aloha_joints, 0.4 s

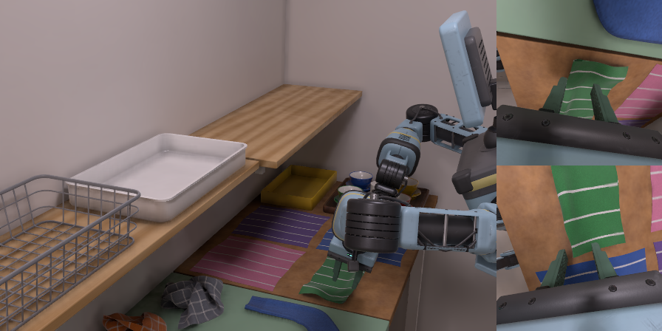R joints 126 38 -107 127 -106 61 3, 427 -83 65, 20 26 -94, 98 -3 20, 40. L joints 137 43 -120 128 -102 53 -5, 435 130 63, 20 -25 -95, 98 -2 21, 40. Torso joints 378. Base. Camera 142 1499 842, 36 -88 -33, -93 -38 0
[2.383, 0.758, -2.086, 2.237, -1.788, 0.920, -0.090, 0.36, 2.206, 0.665, -1.874, 2.221, -1.853, 1.066, 0.060, 0.36, 0.378, 0.000, 0.000, 0.000]

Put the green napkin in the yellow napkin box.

[2.514, 0.787, -2.025, 2.276, -1.666, 0.984, -0.120, 0.36, 2.323, 0.683, -1.801, 2.256, -1.740, 1.127, 0.048, 0.36, 0.334, 0.000, 0.000, 0.000]
